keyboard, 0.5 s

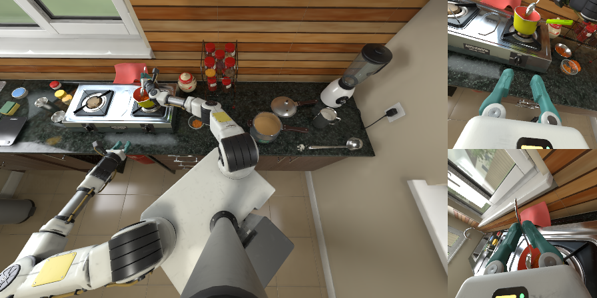R -436 623 674, -54 9 84, 76 49 44, 1. L -491 677 287, 1 45 89, 100 0 -1, 29. Camera 912, 0 93 36, 100 0 0

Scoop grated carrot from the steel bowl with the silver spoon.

R> a4 r6 s3 i2 q1 l2 x1
